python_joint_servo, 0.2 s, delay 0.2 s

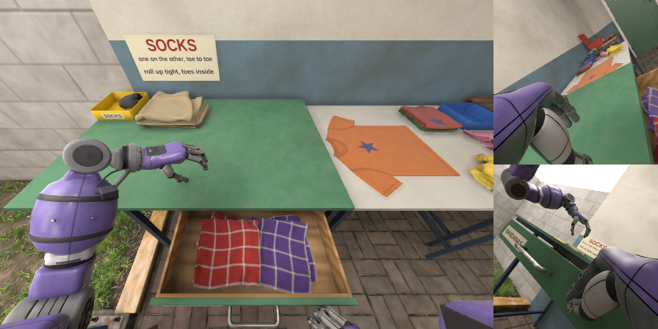R joints -37 17 11 112 136 -50 -135, 157 -166 733, 51 44 -74, 55 50 67, 0, tips 14 42 123, 21 52 126, 4 50 125, -12 48 121. L joints 41 25 5 114 76 -83 -42, 475 152 913, 19 -36 -91, -42 81 -41, 51, tips 15 -14 125, 21 -80 125, 4 -80 126, -13 -80 122. Torso joints 404. Base. Head 0 48. Camera 174 0 1283, 67 0 -74, 0 -100 0
right.servo_j([-0.648, 0.296, 0.190, 1.958, 2.375, -0.877, -2.365])
right.gripper.move(0.000)
right.move_thumb(0.014, 0.042, 0.123)
right.move_index(0.021, 0.052, 0.126)
right.move_middle(0.004, 0.050, 0.125)
right.move_ring(-0.012, 0.048, 0.121)
left.servo_j([0.713, 0.442, 0.096, 1.986, 1.329, -1.456, -0.738])
left.gripper.move(0.051)
left.move_thumb(0.015, -0.014, 0.125)
left.move_index(0.021, -0.080, 0.125)
left.move_middle(0.004, -0.080, 0.126)
left.move_ring(-0.013, -0.080, 0.122)
torso.move(0.404)
base.move(0.000, 0.000, 0.000)
head.move(-0.001, 0.837)

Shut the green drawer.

right.servo_j([-0.580, 0.282, 0.158, 1.984, 2.376, -0.762, -2.323])
right.move_thumb(0.015, 0.043, 0.122)
right.move_index(0.021, 0.049, 0.125)
right.move_middle(0.004, 0.049, 0.125)
right.move_ring(-0.013, 0.051, 0.122)
left.servo_j([0.715, 0.442, 0.095, 1.985, 1.329, -1.456, -0.738])
left.move_index(0.021, -0.081, 0.125)
head.move(-0.001, 0.835)
